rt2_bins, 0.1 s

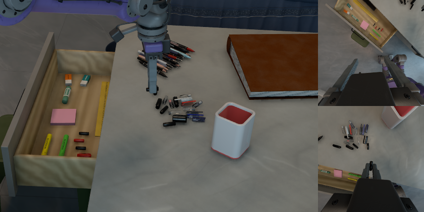R 593 -80 309, 7 0 -100, -59 -81 -4, 9. L 400 248 533, 0 0 -100, 0 -100 0, 80. Camera -150 -820 979, 59 57 -57, 72 -70 5

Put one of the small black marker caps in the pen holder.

0 138 112 129 128 126 132 234 128 128 128 128 128 128 0
